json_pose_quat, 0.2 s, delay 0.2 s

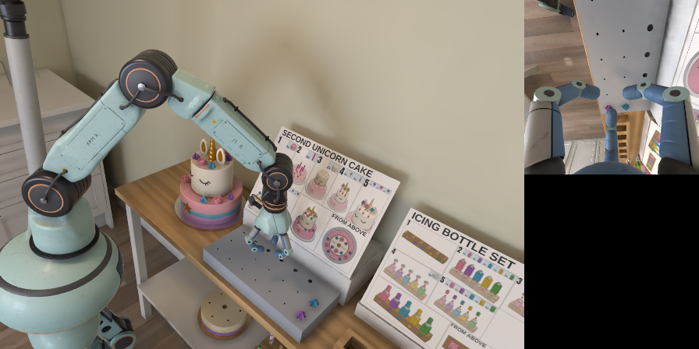R 465 -249 126, 3 -1 -100, 96 -27 3, 36, tips 0 -26 133, 22 13 133, -22 12 132. Base. Camera 63 -872 845, 41 73 -54, 89 -44 8
{"arm": {"position": [0.465, -0.249, 0.126], "rotation": [0.014, 0.797, 0.604, 0.008], "gripper": 0.036, "thumb": [0.000, -0.026, 0.133], "index": [0.022, 0.013, 0.133], "middle": [-0.022, 0.012, 0.132]}, "base": [0.000, 0.000, 0.000]}

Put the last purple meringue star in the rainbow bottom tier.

{"arm": {"position": [0.489, -0.360, 0.091], "rotation": [0.005, 0.771, 0.636, 0.001], "index": [0.022, 0.013, 0.132], "middle": [-0.022, 0.013, 0.132]}}
